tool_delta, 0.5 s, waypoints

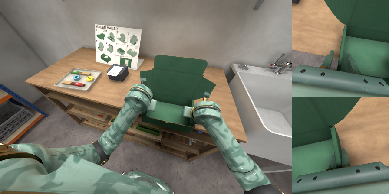R 242 468 274, 16 85 50, 97 -3 -26, 9. L -2 424 299, 10 87 49, 95 6 -30, 40. Base. Head 17 50. Camera 1296, 0 77 64, 100 0 0

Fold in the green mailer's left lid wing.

R501501501498500499496 L550440465458522533500 B500500500
